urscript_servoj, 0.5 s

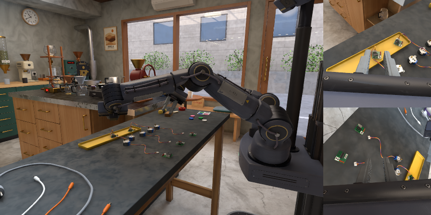R joints 1 70 77 77 116 -54 -57, 490 215 146, 8 74 -67, 77 38 51, 24. L joints 8 54 -49 45 81 84 82, 694 350 130, 54 -66 -52, -77 -64 0, 27. Torso joints 430. Camera 148 1041 349, 40 -89 -21, -91 -41 0
servoj([0.0098, 1.2282, 1.3377, 1.3495, 2.0318, -0.9420, -0.9934]) # right
rq_move(200) # right
servoj([0.1313, 0.9438, -0.8612, 0.7829, 1.4212, 1.4678, 1.4230]) # left
rq_move(193) # left
set_torso([0.430])

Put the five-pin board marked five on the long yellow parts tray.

servoj([0.1338, 0.9391, -0.8601, 0.7735, 1.4181, 1.4747, 1.4318]) # left
